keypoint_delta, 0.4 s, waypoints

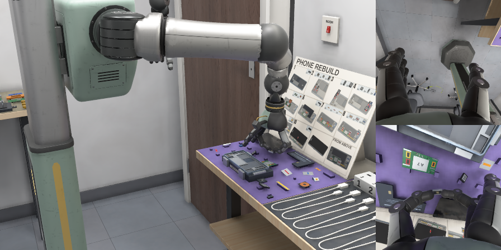R 246 609 1407, -5 100 5, -71 -7 70, 13, tips 0 -17 129, 23 92 138, 0 13 131, -23 91 138. L -112 377 1776, 0 100 0, 40 0 -92, 126, tips 0 76 145, 23 -74 147, 0 -74 147, -23 -74 147. Base. Camera 632, -2 34 94, 100 4 0

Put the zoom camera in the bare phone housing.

R487492497491500508506501487t500502499i500499501m500497499r500501500 L500500500 B500500500
